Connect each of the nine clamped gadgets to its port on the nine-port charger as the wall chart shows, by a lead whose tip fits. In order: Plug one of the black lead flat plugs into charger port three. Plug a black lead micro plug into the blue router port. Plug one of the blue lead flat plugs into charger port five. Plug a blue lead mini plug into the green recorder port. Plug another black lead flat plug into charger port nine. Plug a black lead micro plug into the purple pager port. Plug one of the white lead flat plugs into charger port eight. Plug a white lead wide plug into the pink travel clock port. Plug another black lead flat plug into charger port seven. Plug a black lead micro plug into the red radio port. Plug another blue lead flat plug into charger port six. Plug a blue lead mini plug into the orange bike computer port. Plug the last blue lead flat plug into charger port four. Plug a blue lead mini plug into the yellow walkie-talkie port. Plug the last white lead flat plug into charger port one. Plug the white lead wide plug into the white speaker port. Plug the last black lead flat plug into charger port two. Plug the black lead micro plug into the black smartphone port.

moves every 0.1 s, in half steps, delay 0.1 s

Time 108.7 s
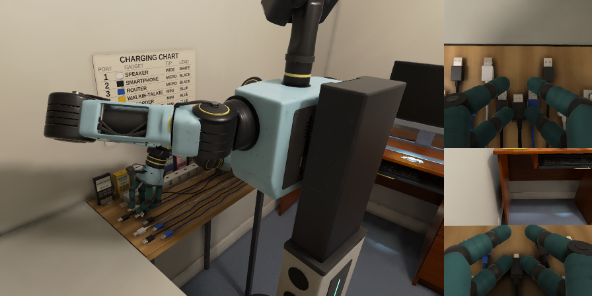C524 R523642511560541569576501435013t519486631i519515631m481510630r481486631e535561496 L445636422472590468425500566016t519517631i519484631m481488630r481515631e430551379

hold
Rt500495500i500505500m500507500r500493500 L504498501
Rm500507499r500491500
Rr500492499
Rm500509499r500494499
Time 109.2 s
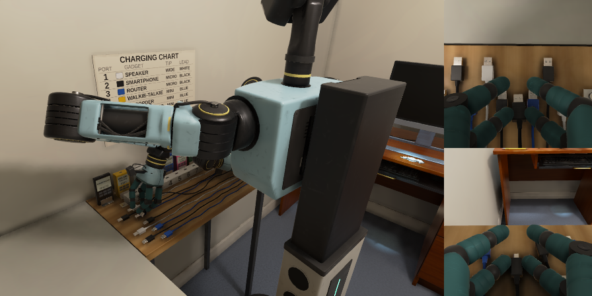C524 R523641511560541569576500435021t519482631i519519631m481514629r481481631e535561496 L445635422472590468425500566016t519517631i519484631m481488630r481515631e430551379

Rm500506501r500499500
Rm500503502r500501501
Rr500502501
hold
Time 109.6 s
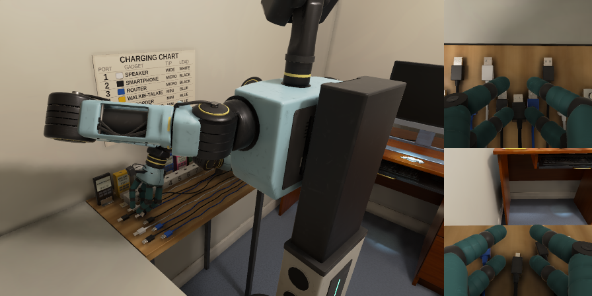C524 R523641511560541569576501435023t519481631i519520631m481520630r481479631e535561496 L445635422472590468425500566016t519517631i519484631m481488630r481515631e430551379

hold
Rr500501500
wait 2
R502488499
R502478499500502500500
R497472495500512500500
R492474491500524500500
